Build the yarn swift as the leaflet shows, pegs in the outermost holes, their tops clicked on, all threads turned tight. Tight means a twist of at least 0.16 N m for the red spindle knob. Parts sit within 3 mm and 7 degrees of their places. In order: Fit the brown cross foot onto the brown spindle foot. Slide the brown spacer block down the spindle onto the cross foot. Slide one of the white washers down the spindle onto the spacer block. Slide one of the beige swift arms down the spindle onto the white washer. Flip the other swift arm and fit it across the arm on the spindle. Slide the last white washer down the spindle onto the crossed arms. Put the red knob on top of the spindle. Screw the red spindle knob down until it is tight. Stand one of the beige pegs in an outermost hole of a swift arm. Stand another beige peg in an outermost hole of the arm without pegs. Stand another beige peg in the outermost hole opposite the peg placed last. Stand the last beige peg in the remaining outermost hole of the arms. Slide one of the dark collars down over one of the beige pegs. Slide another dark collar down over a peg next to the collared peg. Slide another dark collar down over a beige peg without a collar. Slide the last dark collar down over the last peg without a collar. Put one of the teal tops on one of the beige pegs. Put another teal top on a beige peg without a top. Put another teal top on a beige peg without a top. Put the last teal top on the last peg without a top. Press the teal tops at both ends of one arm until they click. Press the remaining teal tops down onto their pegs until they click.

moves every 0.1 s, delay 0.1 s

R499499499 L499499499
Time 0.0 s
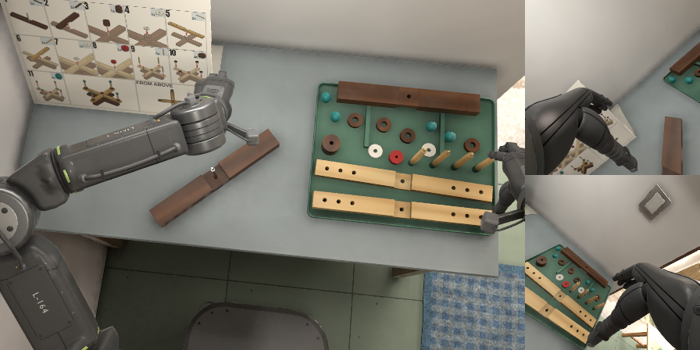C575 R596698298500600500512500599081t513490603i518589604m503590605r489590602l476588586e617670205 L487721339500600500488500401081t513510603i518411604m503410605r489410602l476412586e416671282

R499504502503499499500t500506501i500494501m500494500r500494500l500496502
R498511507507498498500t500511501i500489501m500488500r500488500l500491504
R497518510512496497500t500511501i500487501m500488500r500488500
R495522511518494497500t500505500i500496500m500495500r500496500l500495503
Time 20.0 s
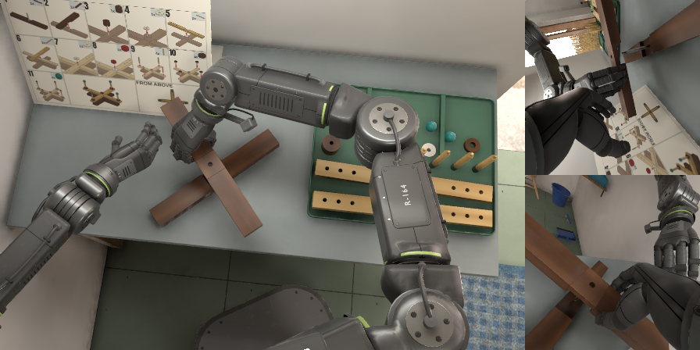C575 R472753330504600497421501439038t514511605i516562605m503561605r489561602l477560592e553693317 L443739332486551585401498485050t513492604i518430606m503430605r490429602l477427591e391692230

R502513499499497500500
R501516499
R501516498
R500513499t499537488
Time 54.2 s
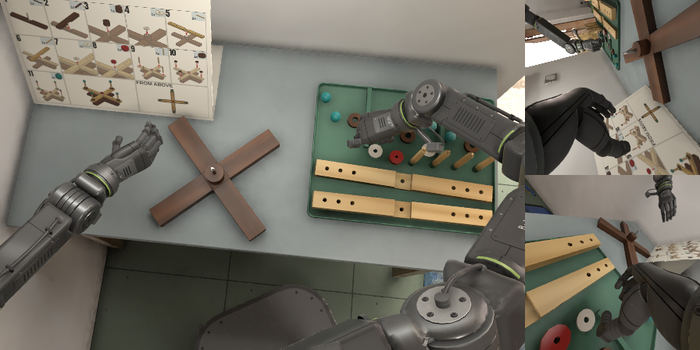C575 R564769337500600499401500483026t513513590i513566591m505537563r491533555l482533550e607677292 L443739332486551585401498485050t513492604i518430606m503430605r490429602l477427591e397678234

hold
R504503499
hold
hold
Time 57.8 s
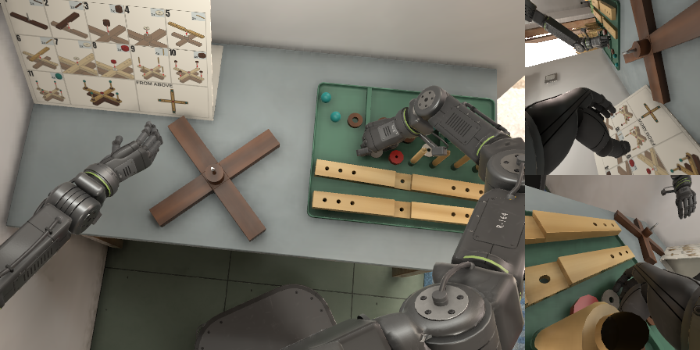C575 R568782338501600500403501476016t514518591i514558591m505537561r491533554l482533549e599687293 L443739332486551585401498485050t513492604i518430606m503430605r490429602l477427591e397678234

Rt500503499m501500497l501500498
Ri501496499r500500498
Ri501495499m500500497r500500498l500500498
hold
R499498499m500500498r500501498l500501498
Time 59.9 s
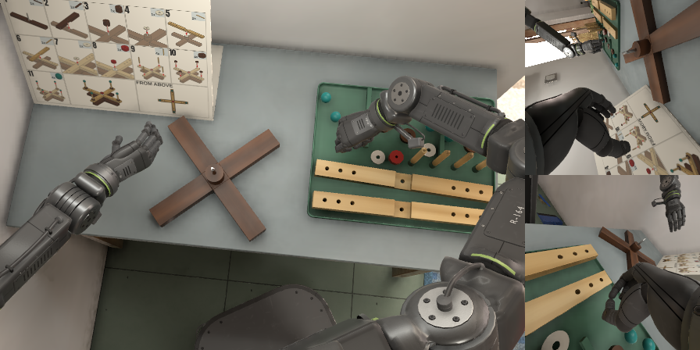C575 R552767335501600496403500474000t514529591i516547592m506537562r492534555l482533550e604678296 L443739332486551585401498485050t513492604i518430606m503430605r490429602l477427591e396678234

R533485536502500501500
R533489536i499506500
R527498529
R517503517
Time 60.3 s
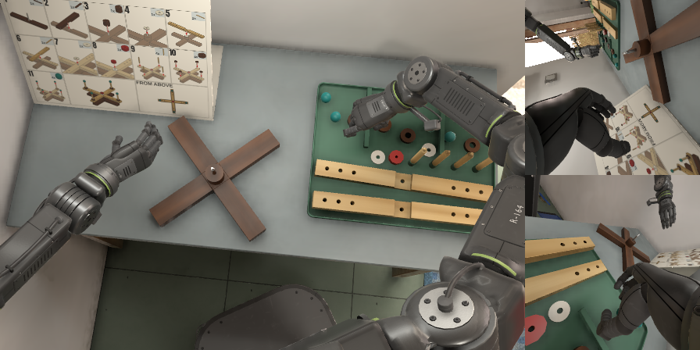C575 R561763345500600497403500474024t513514591i514565592m506537562r492534555l482533550e602678297 L443739332486551585401498485050t513492604i518430606m503430605r490429602l477427591e396678234

R509504508
hold
hold
hold
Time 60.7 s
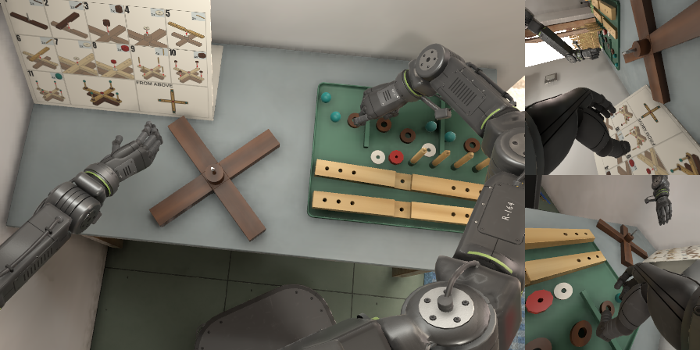C575 R565764349500600498403499474025t514513591i513565592m506537562r492534555l482533550e599680299 L443739332486551585401498485050t513492604i518430606m503430605r490429602l477427591e396678234

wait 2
R499499499t500499501i500502502
Rt501495508i499508509
Rt501487512i499516512
Rt501480511i500519509
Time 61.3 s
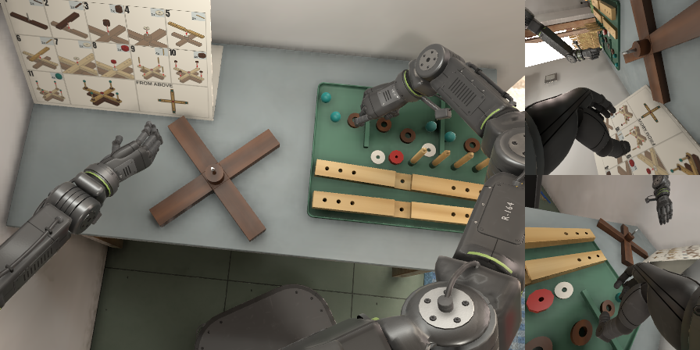C575 R565764350500600498403500474031t514510596i513572598m506537562r492534555l482533550e599680299 L443739332486551585401498485050t513492604i518430606m503430605r490429602l477427591e396678234

Rt501482505i501511504
Rt499490500i501506499
Rt498496499
hold
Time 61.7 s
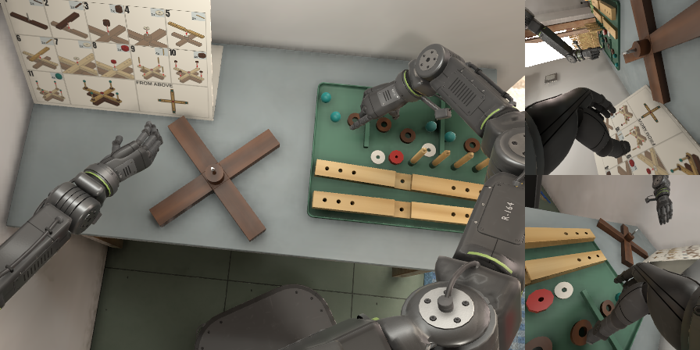C575 R565764350500600498403500474058t514491604i513587605m506537562r492534555l482533550e599680299 L443739332486551585401498485050t513492604i518430606m503430605r490429602l477427591e396678234

hold
R505495498499504499500t500507501i500495500
R510490498498509499500t500504501i500495500
R518482498496515499500t500506501i500497500
R524477499495520501500t500506500i500501499
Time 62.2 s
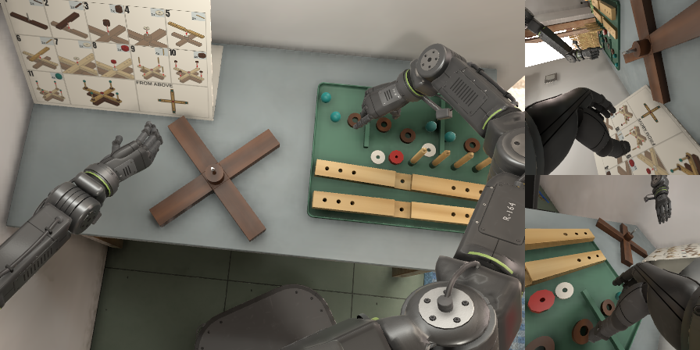C575 R566763349501600497403500477051t513494604i513580607m506537562r492534555l482533550e600679298 L443739332486551585401498485050t513492604i518430606m503430605r490429602l477427591e396678234

R528474499494522504500i500503498
R530474499493522508500t500504500i500503498
R529477499494521512500t500505500i500508498
R528480499495521515500t500505500
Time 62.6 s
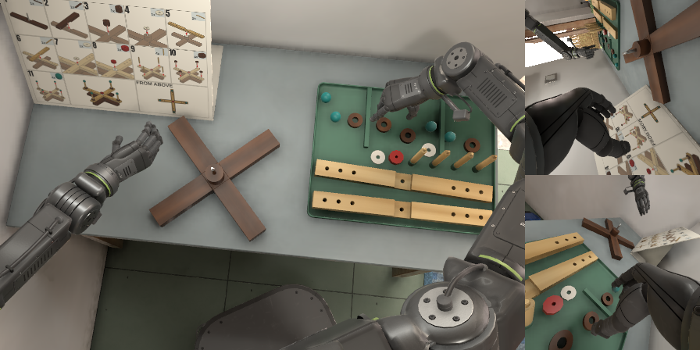C575 R574756349497600491400497498044t513500604i513577607m506537562r492534555l482533550e607674294 L443739332486551585401498485050t513492604i518430606m503430605r490429602l477427591e396678234

R527483498496520517500t500505500
R526485498498519518500t500504500
R526487497499518519500t500504500
R525490495500517519500t500504500e507510486
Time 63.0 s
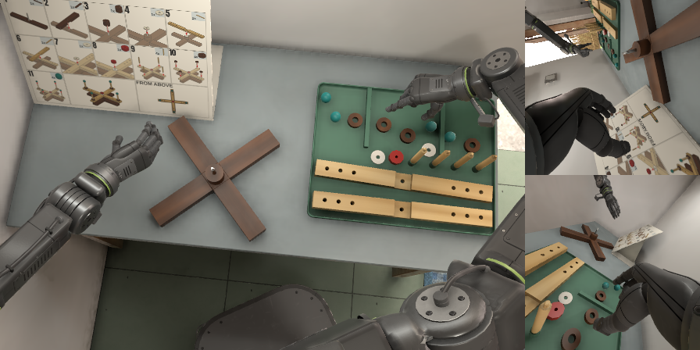C575 R582751349478597489404481520042t513506605i513583606m506537562r492534555l482533550e612673290 L443739332486551585401498485050t513492604i518430606m503430605r490429602l477427591e396678234

R524492494501517520500e505516482
R523494492502517519500t500502500e506521477
R524495489502519517500t500502500e510521470
R524497485501521513500e515517464
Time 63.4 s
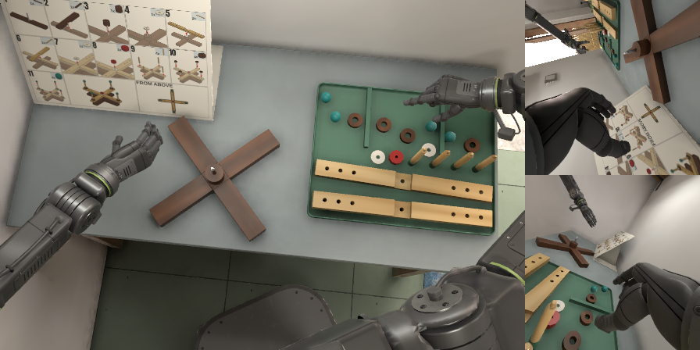C575 R589748348457590495415462537038t513509605i513584606m506537562r492534555l482533550e614677285 L443739332486551585401498485050t513492604i518430606m503430605r490429602l477427591e396678234

R522497483496521505500t500502500e521502462
R517497483492519497500e524487466
R510497485487515490500t500502500e522475476
R505498487484512487500e518468487
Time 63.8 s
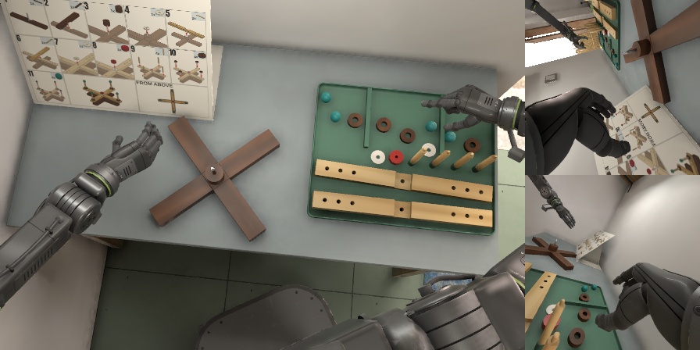C575 R595747344449586503429456555036t513511605i513584606m506537562r492534555l482533550e620679274 L443739332486551585401498485050t513492604i518430606m503430605r490429602l477427591e396678234

R501500489483510485500t500502500e513467496
R500504490482509485500e508470503
R501510491481509485500e503480507
R503519491482509486500e499495507
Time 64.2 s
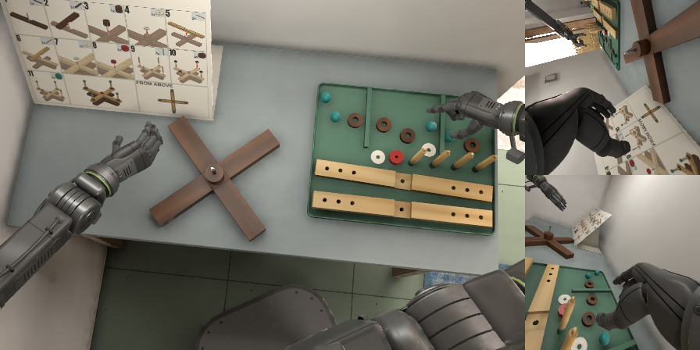C575 R597747341462592493432477569034t513513604i513584606m506537562r492534555l482533550e625669271 L443739332486551585401498485050t513492604i518430606m503430605r490429602l477427591e397678234

R505535493486508489500t500501500
R504548496491506493500
R502551497t500497500
R499545498t500501500i500496501m500500499r500500499l500500499
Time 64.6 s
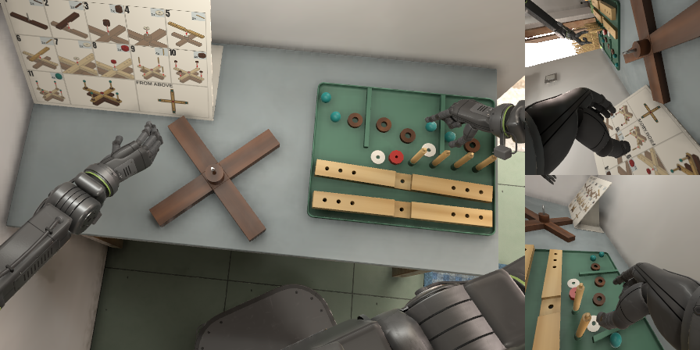C575 R599756338473594480437498577034t513514604i513584606m506537562r492534555l482533550e624672272 L443739332486551585401498485050t513492604i518430606m503430605r490429602l477427591e397678234

R498530498t500499500i500499500m499500500r499500500
R498516498500500499500t500502500i500498499r500500501
Rr500500501
Rl501500501
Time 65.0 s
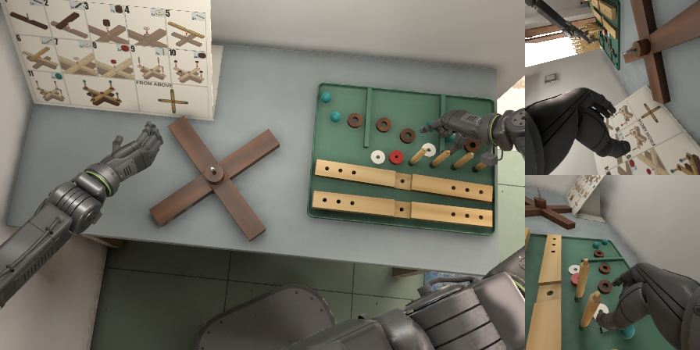C575 R599768338473594479438500578032t513513605i513579607m505537562r491534555l482533550e618683272 L443739332486551585401498485050t513492604i518430606m503430605r490429602l477427591e397678234

Rt500502500
Rt500502500
Rt500503500i500508498
Rt500503500
Rt500503500
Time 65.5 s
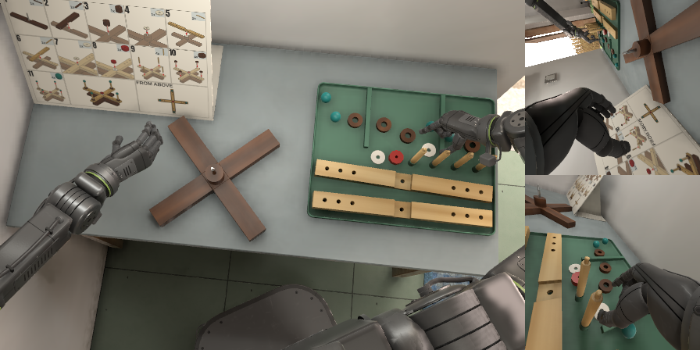C575 R599769338474594479438500578029t513517605i513581606m505537562r492534556l483533550e618684273 L443739332486551585401498485050t513492604i518430606m503430605r490429602l477427591e397678234

Rt500503500
Rt500503500
hold
R499500499t500502500
R500505499t500502500
R500511499
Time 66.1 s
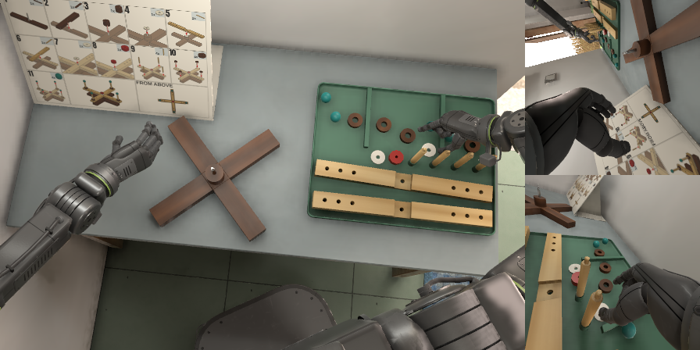C575 R599769338474594479438500578026t513521605i513584605m505537562r492534556l483533550e618684273 L443739332486551585401498485050t513492604i518430606m503430605r490429602l477427591e397678234

R500517499500501500500t499502500
R499520499t499502500
R499519499t500502500
R499515499t500502500
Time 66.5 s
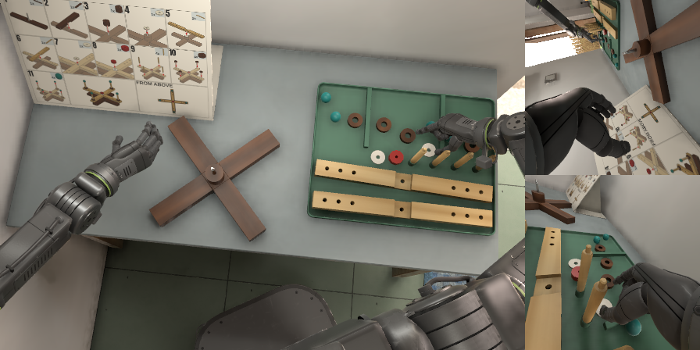C575 R599774338473594479438500579024t512524605i513584605m505537562r492534556l483533550e615688273 L443739332486551585401498485050t513492604i518430606m503430605r490429602l477427591e397678234

R499510499t500502500
hold
Rt500502500i499501500
hold
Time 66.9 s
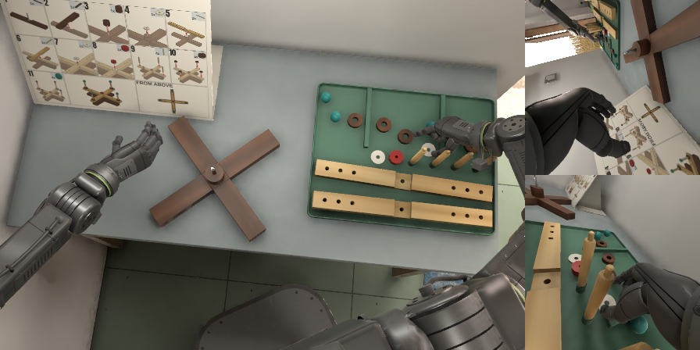C575 R599777338473594479438500579022t513526605i513584605m505537562r492534556l483533550e612692275 L443739332486551585401498485050t513492604i518430606m503430605r490429602l477427591e397678234

hold
Rt500502500
Rt500502500
Rt500502500
R500500499t499503500
hold
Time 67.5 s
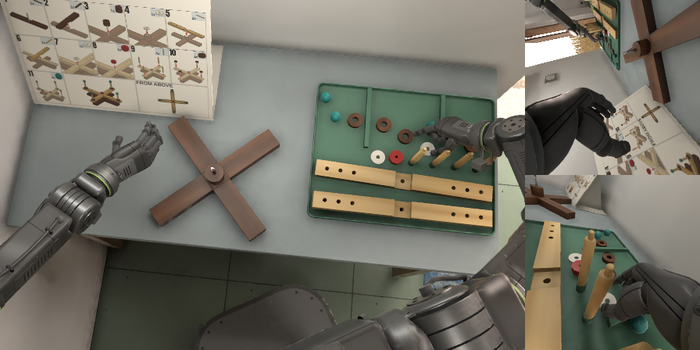C575 R599778338473594479438500579020t513528605i512585605m505537562r492534556l483533550e611692275 L443739332486551585401498485050t513492604i518430606m503430605r490429602l477427591e397678234

R499501499t500500499i500497501
R498501502t500504498i500492502m501500498r500500498l500500498
R497501505t500505498i500491502m501500497r500500497
R496500508l500500498
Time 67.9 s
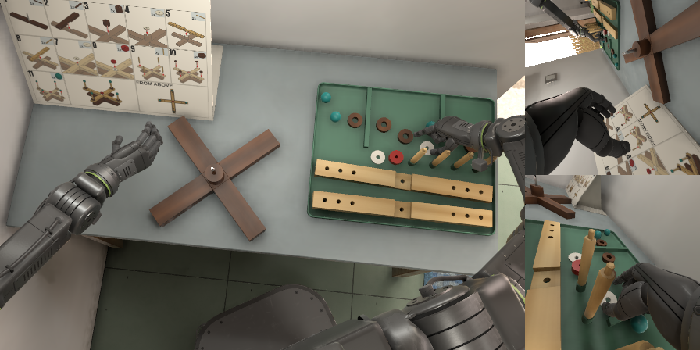C575 R599778338473594479438500579016t513531604i512582606m505537562r492534556l482533550e611692275 L443739332486551585401498485050t513492604i518430606m503430605r490429602l477427591e397678234

R496500508m500500497r500500497l500500498
R496500509m500500497
R496500509r500500498l500500498
R495500509m500500497r500500498l501501498
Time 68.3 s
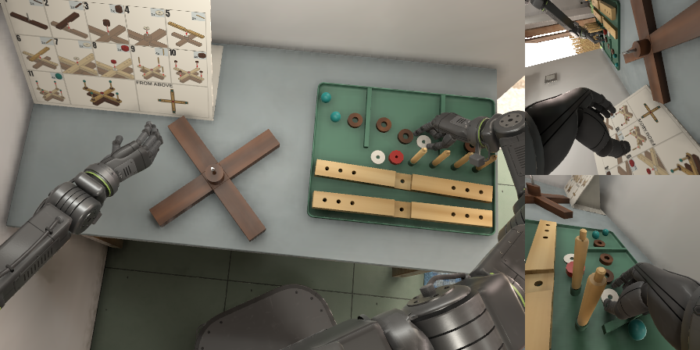C575 R598778341473594479438500579008t513535602i512576607m505537558r492534552l482533547e608693277 L443739332486551585401498485050t513492604i518430606m503430605r490429602l477427591e397678234

R495500509r500500498
R496501509r500501498l500501498
R496501509t500499500m500501499
R496501510
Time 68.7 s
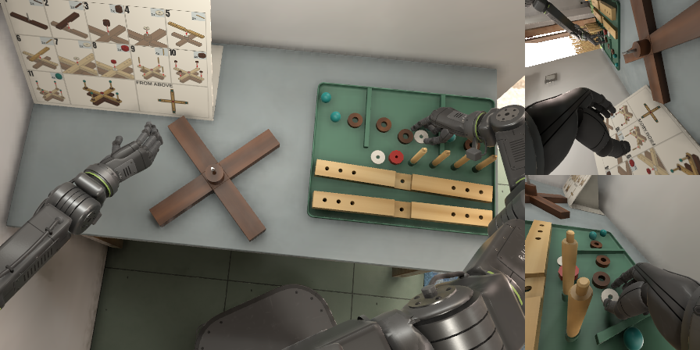C575 R597778344473594479438500579008t513536602i513575607m506537555r492534550l482534545e605694281 L443739332486551585401498485050t513492604i518430606m503430605r490429602l477427591e397678234

R496500509r500501499
R497500506
R497501503
hold
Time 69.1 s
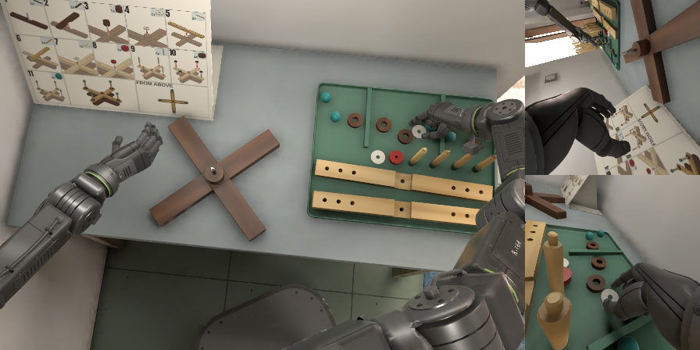C575 R596778347473594479438500579009t514535602i513575607m506538554r492535549l482534544e602695284 L443739332486551585401498485050t513492604i518430606m503430605r490429602l477427591e397678234

hold
hold
hold
R500495499
R500490499
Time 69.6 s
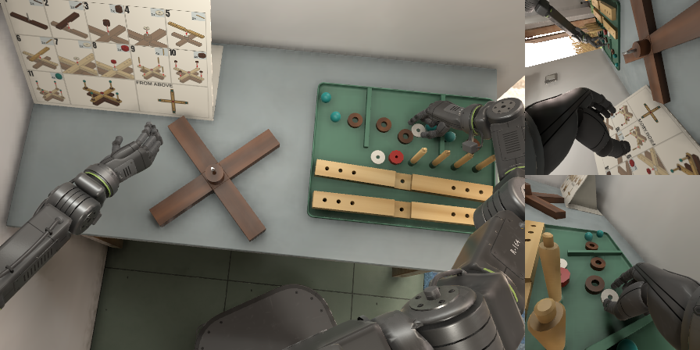C575 R595778348473594479438500579009t514535602i513574607m506538554r492535548l482534544e601695285 L443739332486551585401498485050t513492604i518430606m503430605r490429602l477427591e397678234

R500486499
R500484498
Rt499494502i500507498m500499508r500499507l500498506
R499492498t499496502i500504498
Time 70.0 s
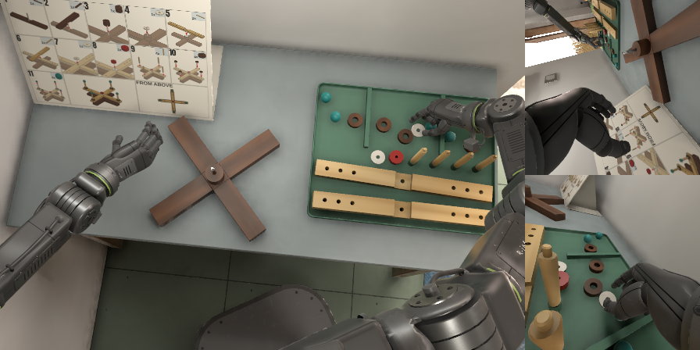C575 R596775348474594479438500579009t514535602i512575607m506538554r492535548l482534544e605693282 L443739332486551585401498485050t513492604i518430606m503430605r490429602l477427591e396678234

hold
R499498499t500500501i500498500
Ri500496500
Rt500501500i500496500
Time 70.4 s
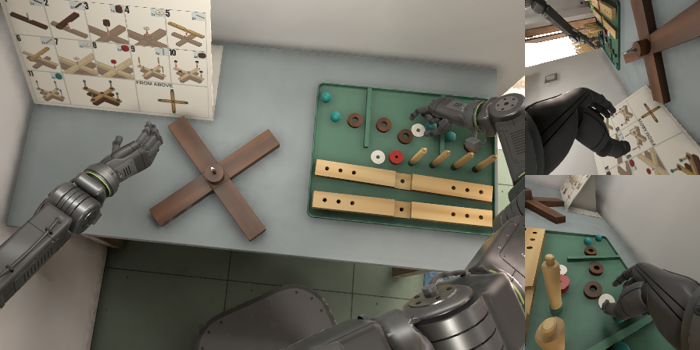C575 R595774348473594479438500579014t513531604i512579605m506537562r492534555l482532550e607692281 L443739332486551585401498485050t513492604i518430606m503430605r490429602l477427591e397678234

Ri500497500
Ri500496500
hold
R499498498i500497500
Ri500497500
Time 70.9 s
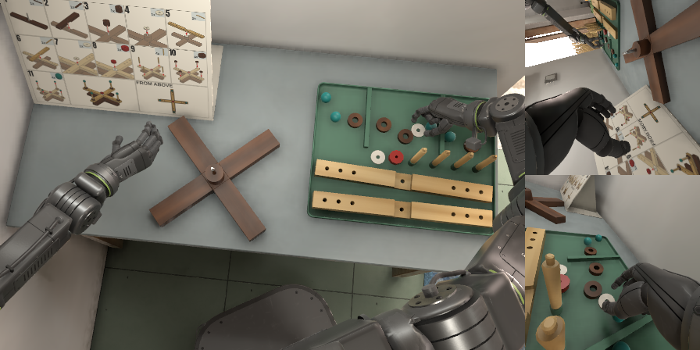C575 R596774348473594479438500579010t513532604i513572606m505537562r492534555l482532550e607692281 L443739332486551585401498485050t513492604i518430606m503430605r490429602l477427591e397678234

Ri500496500
R500499498i500496500
Rt500498500i500496500
Ri500495500
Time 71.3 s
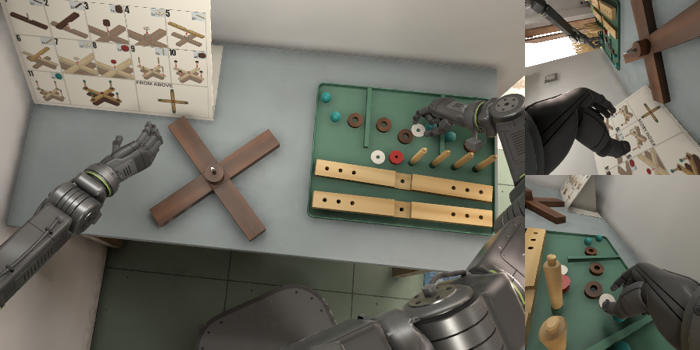C575 R596774347473594479438500579008t513532604i513568606m505537562r492534555l482532550e607692281 L443739332486551585401498485050t513492604i518430606m503430605r490429602l477427591e397678234

Ri500495500
Rt500498501i500498500
Rt500490502i500506501
Rt500476502i500517500
Rt500468499i500520499
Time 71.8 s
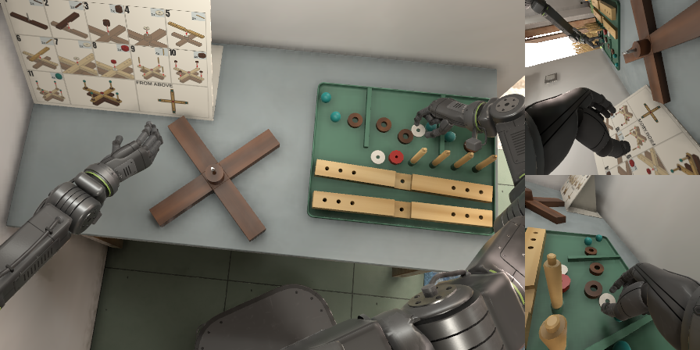C575 R596774347473594479438500579011t513527605i513565606m506537562r492534555l482532550e607692281 L443739332486551585401498485050t513492604i518430606m503430605r490429602l477427591e397678234

Rt500473498i500518498
Rt500481497
hold
hold
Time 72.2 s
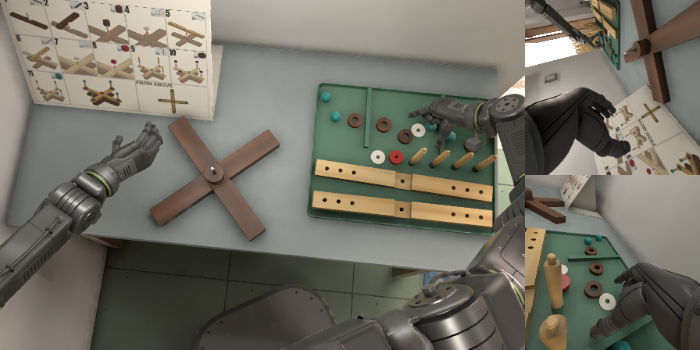C575 R596774347473594479438500579055t513494605i512587604m506537562r492534555l482532550e607692281 L443739332486551585401498485050t513492604i518430606m503430605r490429602l477427591e397678234

hold
R499498499502501497500t500506501i500494501
R499497498505502494500t500509499i500489495
R498496497508503489500t500512494i500488491
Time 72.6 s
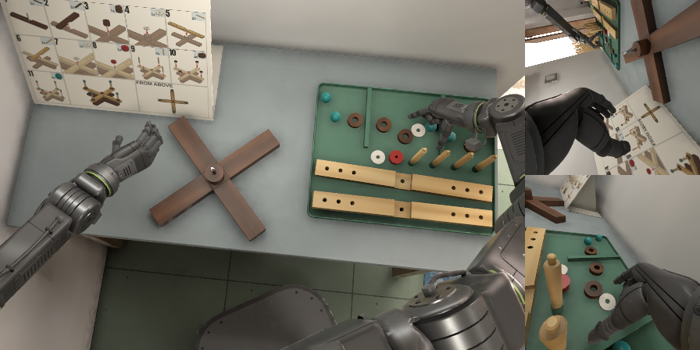C575 R596774348474594480439500579053t513494604i512583606m506537562r492534555l482532550e607692281 L443739332486551585401498485050t513492604i518430606m503430605r490429602l477427591e397678234

R498496496511504486500t500512488i500492488
R497496496512504484500t500511488i501492490
R496496496512505484500t500507492i500497494
R496496497510504486500i500497497
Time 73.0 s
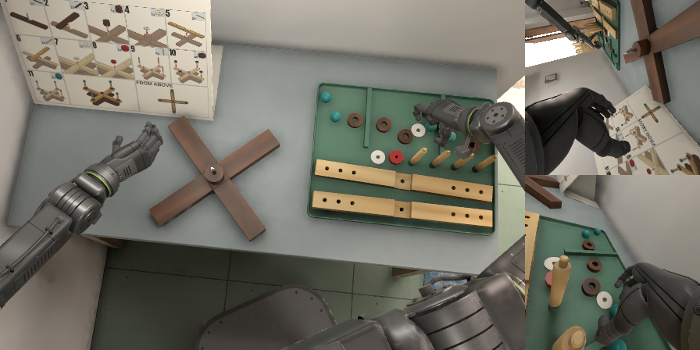C575 R596773347488599491442501582031t513509593i513568593m506537562r492534555l482532550e615687275 L443739332486551585401498485050t513492604i518430606m503430605r490429602l477427591e396678234

R496496498509503489500t500502499i500500499
Rt500503499i500496499m500500499r500500499l500501499
Rt500502500i500498500m499500500r500499500l501500500
Rt500502500i500498500
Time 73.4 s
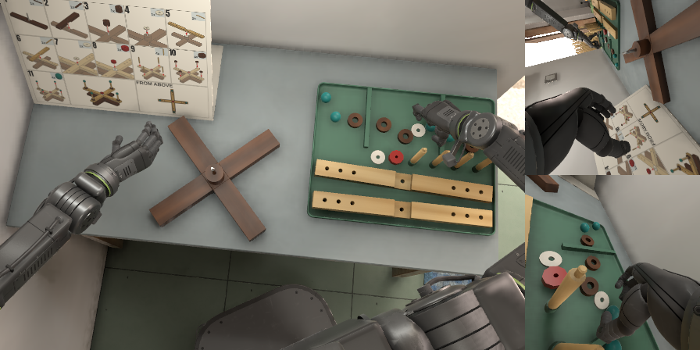C575 R595772347500600499445500583026t513513590i513566591m505537562r492534555l482533549e619680274 L443739332486551585401498485050t513492604i518430606m503430605r490429602l477427591e397678234

Rt501500500i500500501m500500501r500500501l500500501
Rt500499500
Rt500499500
hold
R498504502
R496510505
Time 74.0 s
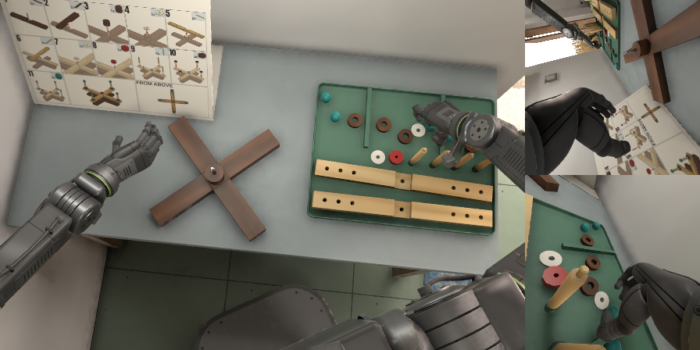C575 R595772347500600500445500583026t513513591i513566592m505537563r492534556l482533550e619680274 L443739332486551585401498485050t513492604i518430606m503430605r490429602l477427591e397678234

R495518506
R496522506
R497522503
R498518501
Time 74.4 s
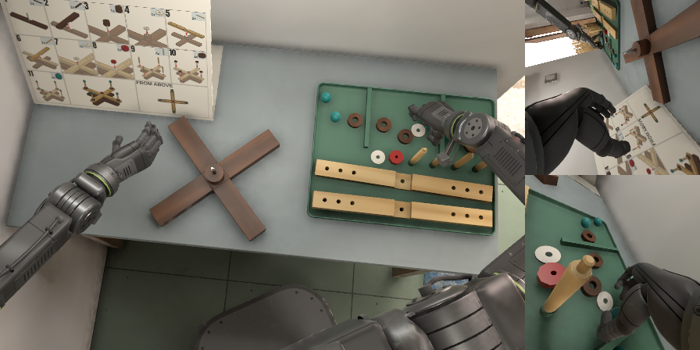C575 R594778349500600500445500583026t513513591i513566592m505537563r492534556l482533550e616685275 L443739332486551585401498485050t513492604i518430606m503430605r490429602l477427591e397678234

R499511499
R499506499
hold
hold
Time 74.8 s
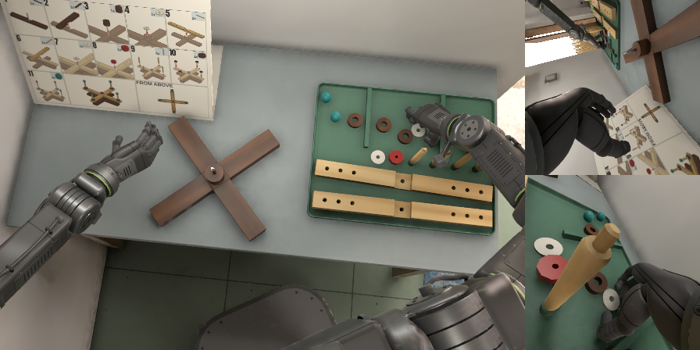C575 R594782350500600500445500583026t513513591i513565592m505537563r492534556l482533550e612691275 L443739332486551585401498485050t513492604i518430606m503430605r490429602l477427591e397678234

hold
Rt500503500i500497500
Rt501505500i501495500
hold
Ri501495500
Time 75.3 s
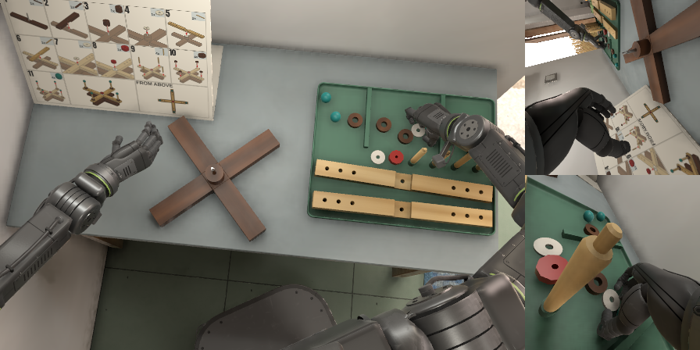C575 R594782350500600500445500583021t514516591i514562591m505537563r492534556l482533550e612691275 L443739332486551585401498485050t513492604i518430606m503430605r490429602l477427591e397678234

Rt500501500i500495500
Rt500501500i500495500
Rt500499500i499500500
Rt500502499i500499499m500500499r500500499l500500499
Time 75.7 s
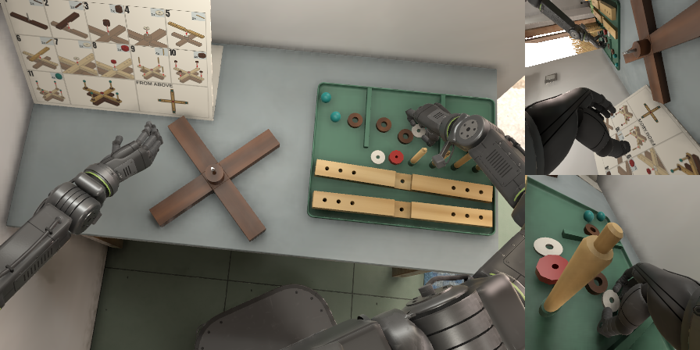C575 R594782350500600500445500583017t514517591i514557591m505537563r492534556l482533550e612691275 L443739332486551585401498485050t513492604i518430606m503430605r490429602l477427591e397678234

Rt500504499i501497499m500500497r500500497l501500498
hold
Rt500504499i501495499m500500497r500500497l501500498
Rm500500497l500500498
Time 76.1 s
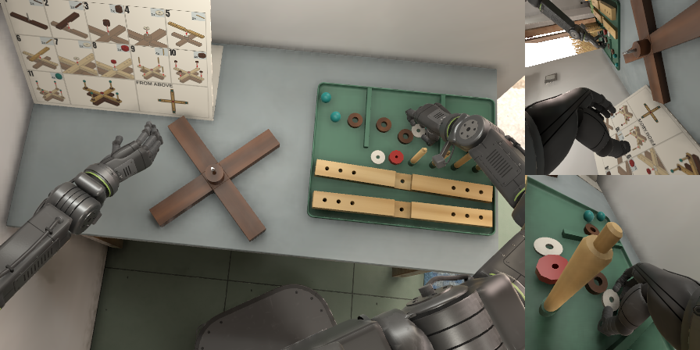C575 R594782350500600500445500583016t514519590i515558591m505537560r492534553l483533549e612691275 L443739332486551585401498485050t513492604i518430606m503430605r490429602l477427591e397678234

Rr500500498l500500498
Rm500500497r500500498l500500498
hold
R500498499m500500497r500501498l500501498
R500489499
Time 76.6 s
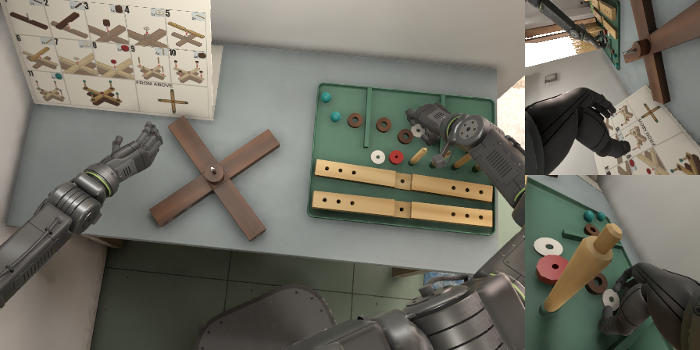C575 R594782350500600500445500583016t514519590i514558592m505537556r492534551l482533546e612691275 L443739332486551585401498485050t513492604i518430606m503430605r490429602l477427591e397678234

R497478498e514476504
R485466496499499501500
R468460491498498503500m500501500r499501499l500501499
R451464487496496506500
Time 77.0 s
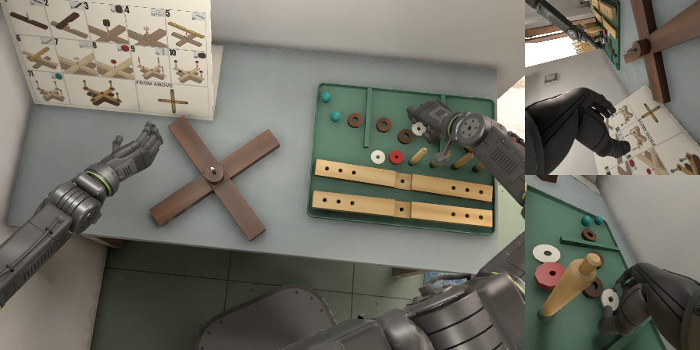C575 R593777350500600500445500583015t514519591i515558592m505537554r492535549l482534544e616685275 L443739332486551585401498485050t513492604i518430606m503430605r490429602l477427591e397678234

R438471484494495509500t500504499i501494498
R431479482491494512500
R427483482489493514500
R426486482488493515500
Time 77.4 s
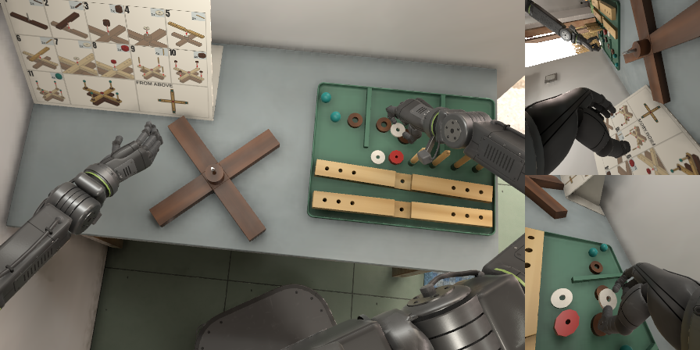C575 R576768346493600495441500581015t514520591i515557592m505538554r491535548l482535544e618676279 L443739332486551585401498485050t513492604i518430606m503430605r490429602l477427591e397678234

R424487483488493516500
R425487483489493514500t500503499i500497500e482520512
R426488483491493512500t500500501i499500502m500499508r500498507l500498506e480519513
R445491487t500503501i500498502
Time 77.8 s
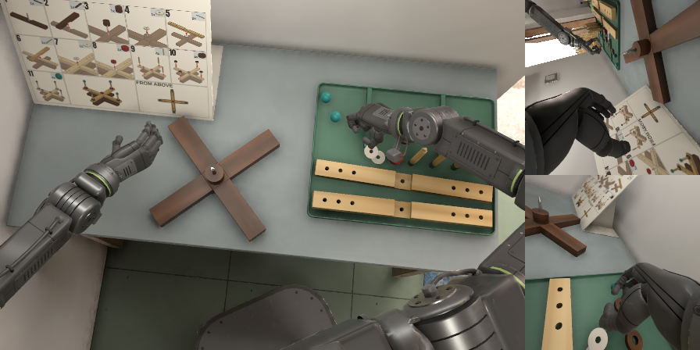C575 R553764340479596482435500576008t514524589i516551590m505538554r491535548l482535544e615681281 L443739332486551585401498485050t513492604i518430606m503430605r490429602l477427591e397678234

R467494492497497504500t500503501i500497501
Rt500504500i500495500
Rt500504500i500495500
Rt500504500i501495500
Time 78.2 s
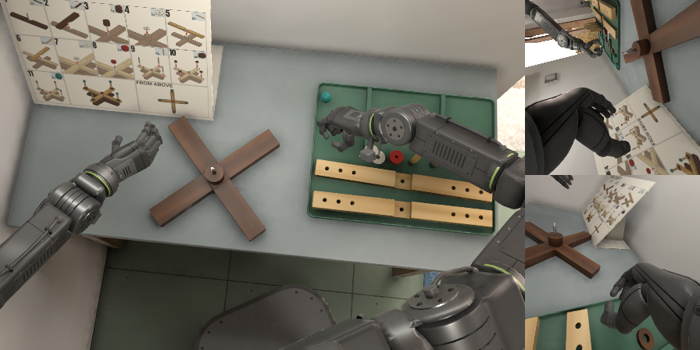C575 R540762337474593476432500573003t514527591i515548592m505537562r491533555l482533550e611684284 L443739332486551585401498485050t513492604i518430606m503430605r490429602l477427591e397678234

Ri501495500
Rt500501500i500501500
R508499502t500494500i498511500
R521499506t500488500i498517499
